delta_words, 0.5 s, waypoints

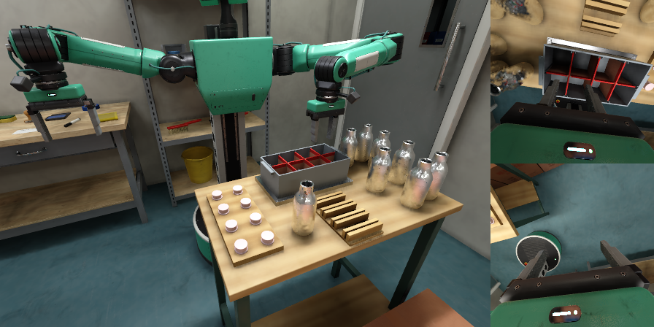R -469 209 584, 0 100 0, -96 0 -28, 110. L 244 299 720, 0 100 -1, -93 0 -36, 52. Base. Camera 466, -2 48 88, 100 4 0

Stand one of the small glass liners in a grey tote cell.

R right 0 tipaway 0 L right 138 up 21 away 96 tipaway 0 B500500500
